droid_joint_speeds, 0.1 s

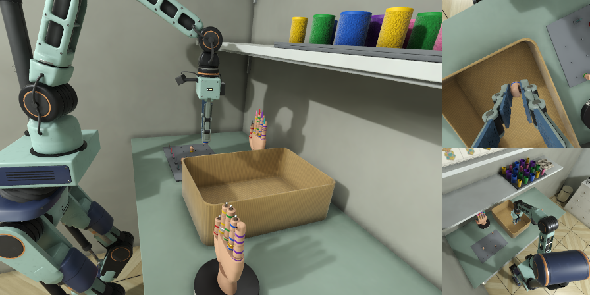R joints 12 16 9 105 -3 59 -1, 476 -29 249, 0 0 -100, 0 100 0, 17. Torso joints 351. Base. Camera 377 -792 531, 18 90 -39, 98 -17 6

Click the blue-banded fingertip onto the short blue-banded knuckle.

[0.46, 0.10, 0.08, -0.26, -0.10, 0.16, -1.53, 1.00, -0.001, 0.000, 0.000, 0.00]
